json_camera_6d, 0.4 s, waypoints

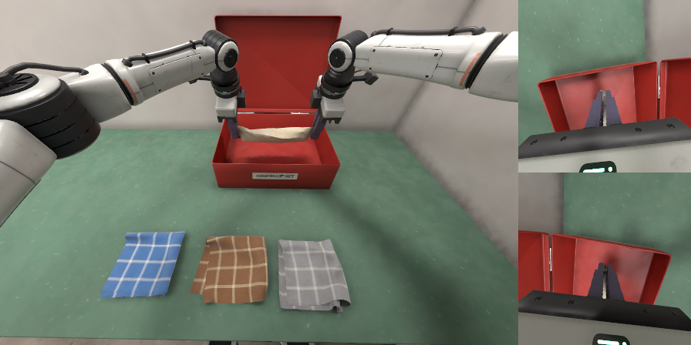R 184 -128 601, 1 46 89, -2 89 -46, 7. L -80 -132 606, 0 46 89, 2 -89 46, 7. Base. Head 0 46. Camera 1279, 0 -70 -72
{"right": {"position": [0.184, -0.128, 0.601], "rotation": [1.000, 0.014, -0.017, -0.020, 0.889, -0.457], "gripper": 0.007}, "left": {"position": [-0.080, -0.132, 0.606], "rotation": [-1.000, -0.017, 0.011, 0.020, -0.889, 0.458], "gripper": 0.007}, "base": [0.000, 0.000, 0.000], "head": [0.002, 0.799]}

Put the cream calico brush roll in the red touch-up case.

{"right": {"position": [0.186, -0.090, 0.704], "rotation": [1.000, 0.021, -0.015, -0.025, 0.941, -0.338], "gripper": 0.005}, "left": {"position": [-0.078, -0.093, 0.709], "rotation": [-1.000, -0.023, 0.011, 0.026, -0.939, 0.342], "gripper": 0.006}, "base": [0.000, 0.000, 0.000], "head": [0.003, 0.801]}
